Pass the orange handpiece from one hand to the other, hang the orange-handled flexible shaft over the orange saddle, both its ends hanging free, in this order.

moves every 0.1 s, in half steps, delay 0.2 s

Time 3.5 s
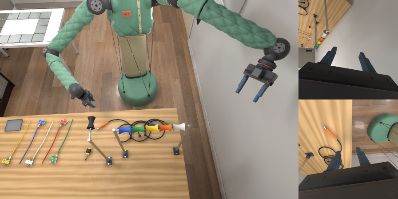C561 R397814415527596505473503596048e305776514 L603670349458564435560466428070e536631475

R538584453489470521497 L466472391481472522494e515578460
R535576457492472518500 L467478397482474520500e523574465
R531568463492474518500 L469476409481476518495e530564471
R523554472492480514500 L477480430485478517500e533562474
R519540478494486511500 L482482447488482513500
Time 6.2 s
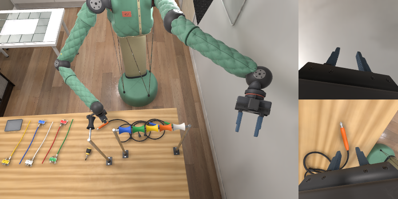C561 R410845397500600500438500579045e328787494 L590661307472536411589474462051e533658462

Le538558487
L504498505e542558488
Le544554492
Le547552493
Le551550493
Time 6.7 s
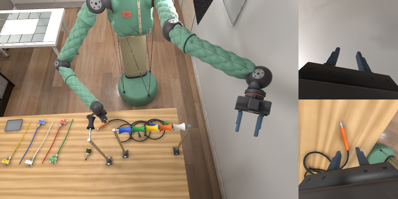C561 R410845397500600500438500579045e328787494 L590661308472536411589474462051e532669459

Le554544494
Le551544500
Le554542501
Le555538503
Le557532504
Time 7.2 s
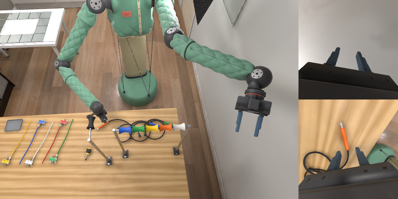C561 R410845397500600500438500579045e328787494 L590661308473536411589474462051e535681456

Le557524504
L502496506e559526507
Le559520507
Le559516509
Le557510510
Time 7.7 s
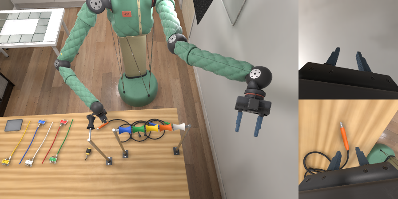C561 R410845397500600500438500579045e328787494 L589661308473536411589474463051e541691456

Le558510512
Le558504512
Le559500514
Le554496513
Le553490514
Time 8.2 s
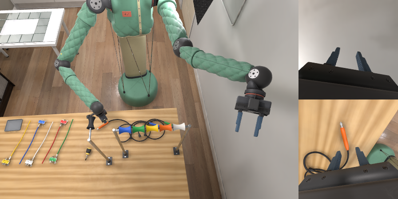C561 R410845397500600500438500579045e328787494 L590661307473536411589474463051e550699456

L503494507
hold
hold
hold
hold
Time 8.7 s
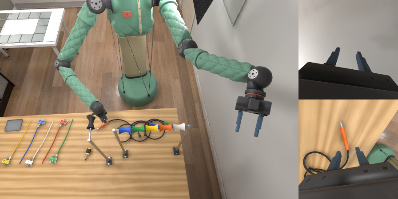C561 R410845397500600500438500579045e328787494 L590661308473535411589475463051e558703458

R503504503
R504512500
R506528500500502500500
R506540498
R506550500
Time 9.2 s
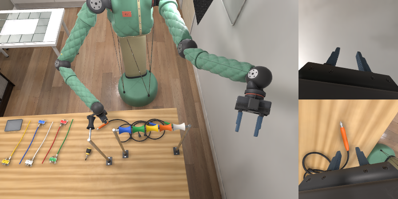C561 R410847396500600500438500579045e328788494 L590661308472535411589475462051e558703458

R504550499
R504542500
R503530501
R503516501
R501510502
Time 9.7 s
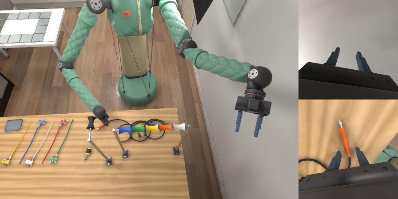C561 R411859396500600501439500579045e332791495 L590661308472535411589474462051e558703458

hold
hold
R501496502500502500460
R501496502500502500460
R501496502498500501460
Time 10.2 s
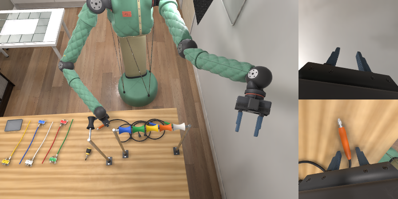C561 R411862396500600500439500579045e333792495 L590661308472535411589474462051e558703458

R501496502498500501460
R501496502500500500500
hold
hold
hold
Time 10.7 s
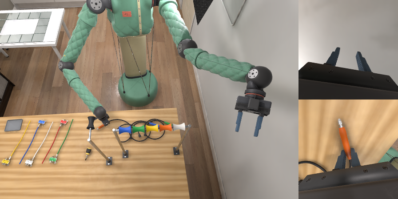C561 R411862396500600500439500580017e333792495 L590661308472535411589474462051e558703458

R501490504 L501498508497500499500
R501482504 L497498510495498498500
R501470504 L494498513490496497500
R504460505504504499500 L489494517486492497500
R508446510507508495500 L487496522483490494500
R514436514510510492500 L482496526477488492500
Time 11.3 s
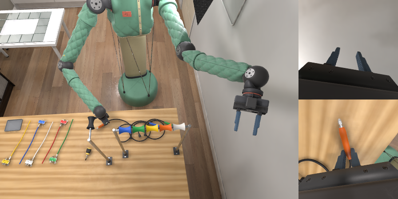C561 R411858396500600500440500580017e332792495 L589661309475532409589471465051e556708458

R518428519513514491500 L481496533472486489500
R525420525519518488500 L475496535469484491500
R528420528523522487500 L478494536468484489500
R531418531524526484500 L474496538468484489500
R532418533525528482500 L475494540468484489500e463576516
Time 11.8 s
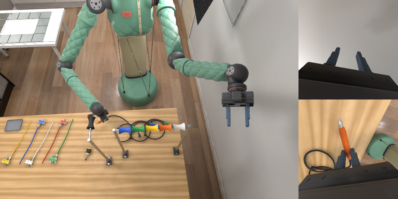C561 R415841400509599511450495586017e331790494 L583661316488512401590459484051e545730458

R532420533525528482500e517502487 L474494538468484489500
R533420530526526484500e500478477 L477494541468484489500
R533418530526526484500e485462472 L471496541468484489500
R530416529525528482500e490474480 L465494543470488490500
R533416530527528481500e505496492 L459496548473494491500
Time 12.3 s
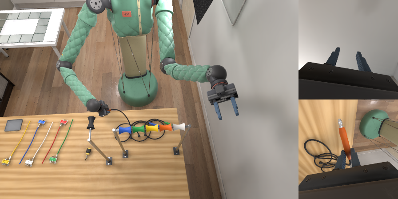C561 R423822407527592528470481593017e332788492 L576660325502485401585449510051e534751463

R534416528526528484500 L452496553478500493500
R535414525526528484500 L444500556483506494500
R535412519525528488500 L433502560487514494500
R535408514527528492500e519500478 L424502564492520495500
R537402507526526496500e506470461 L416502567495526498500e513548529
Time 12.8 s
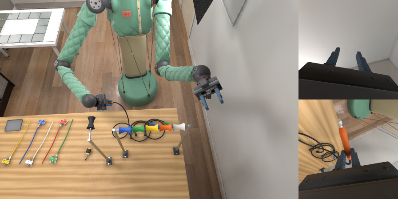C561 R431801414549579537490463592017e329786491 L564660338502466406581446522051e526766470

R535400502527526498500e506462455 L411502569497530497500
R534398493529526502500e520468452 L409504569499532496500
R537398490529528504500 L408506572499532496500
R538392487530528506500 L408504572499532498500
R537392490530526506500 L406504573499532496500
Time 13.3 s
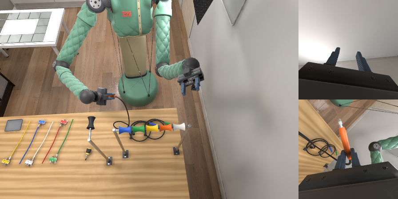C561 R440776414559569542511441580017e331780484 L541662355480463409583445504051e526780478

R537392490528526506500 L407502575499532496500
R536394488528526506500 L408504574499532496500
R536396488530526506500 L408504574499532496500
R536396488530526506500 L407504575499532496500
R534400487530524506500 L409504576499532496500
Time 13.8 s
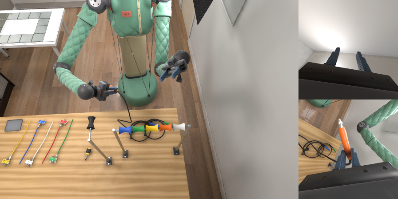C561 R449750410565561545532424557017e338773472 L517664373456463418580443483051e524788484

R531402486533524507500 L411504575500532496500
R531404486533522507500 L411504575500532496500
R528406485533520507500 L413504574499532498500
R526410484534520504500 L421504567499530498500
R526408484534520506500 L429502562499526496500e518510508
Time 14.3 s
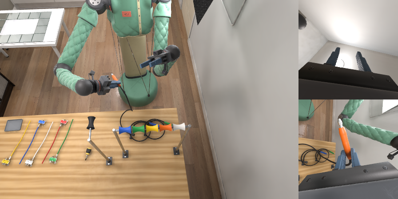C561 R457725406571552547546415525017e345763461 L494665391435464433571440463051e521794489

R526410484534520506500 L442502550499520496500e547508505
R528410483534520506500 L458502540499516498500e538506505
R528412483534518506500 L473500530500512500500
R526410484534518506500 L482498520500508500500
R523410482534520504500 L490498512
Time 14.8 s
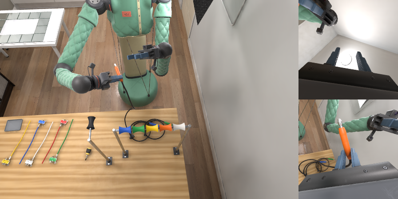C561 R463703400577541549552415489017e352753452 L479667404424464446563439451051e525797492

R523410482534520504500e537466473
R524416484532518505500e539470474
R523424487530516506500e534472478
R519436488525514503500e525472482
R514448492519512504500
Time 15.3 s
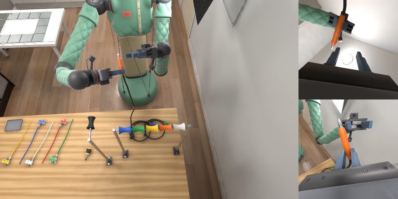C561 R469682395583531547552427456017e359743446 L476667406422464448561439450051e524797492

R511462496511508502500 L501498504
R506474500507504502500
hold
R503492503502502499500
R503496503
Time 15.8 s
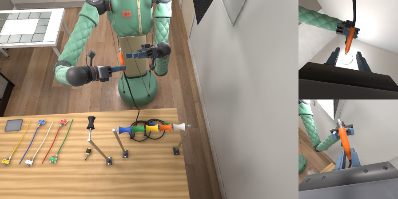C561 R472672393585527544550435443017e362737443 L477667405422464448561439450051e524797492

hold
hold
hold
L502494506
R504496505 L505492507
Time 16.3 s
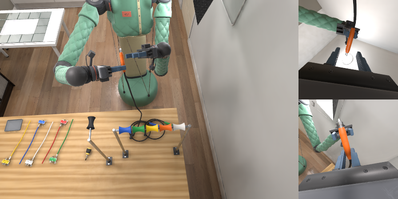C561 R472672393586526544549435443017e361737443 L477667405422464448561439450051e524797492

L505494507
hold
R502496506
hold
hold
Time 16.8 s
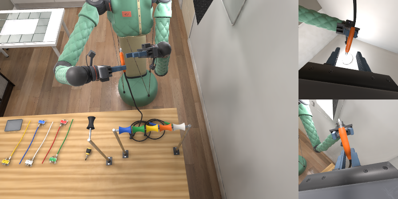C561 R472672393586526544549435443017e362737443 L477667406422464448561439450051e525797492

L493494498
L484490491
L471484481499500498500
L463480476
L460478475
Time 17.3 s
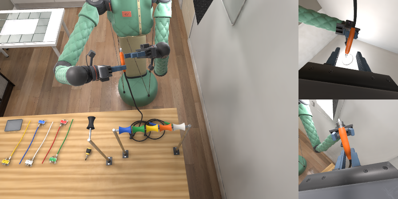C561 R472672393586526544549435443017e361737443 L475666404422464448561439450051e523796491

L464480479
L475484486e499482485
L487488494e515488490
L498492501e517492494
Le507498497
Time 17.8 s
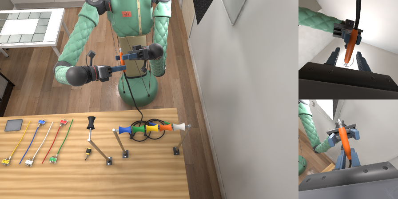C561 R472672393586526544549435443017e362737443 L465662398422465448561438450051e519791487

hold
L499498503498500501460
L499496503498500501460
L501496504500500500460
L504496505500500500460
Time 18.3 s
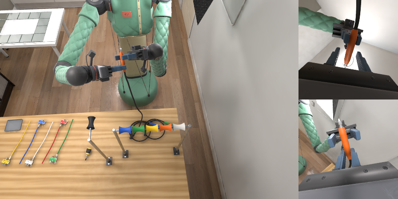C561 R472672393586526544549435443017e361737443 L465662397422464448561438451050e521790486

hold
hold
hold
hold
R501496504500500500533
hold
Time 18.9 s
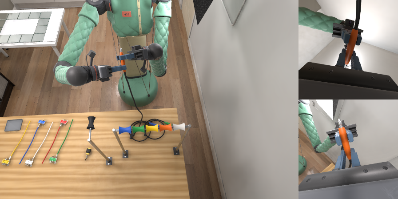C561 R472672393586527544550435443017e362737443 L465662397422464449561438450017e521790486

hold
hold
R501496504 L502494506
R498494501 L505490507
R493494498 L511484511
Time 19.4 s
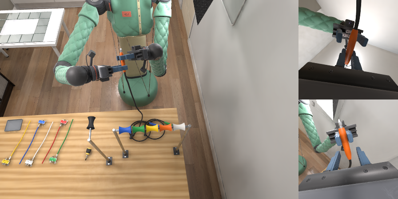C561 R472672393586526544550435443050e362737443 L465662397422465448561438450017e521790486

R483492496 L518476514
R476490492 L529468519
R469488493498504501500 L543460522
R467492498499508503500 L557456521496500501500
R464498507499514503500 L576458518494498502500
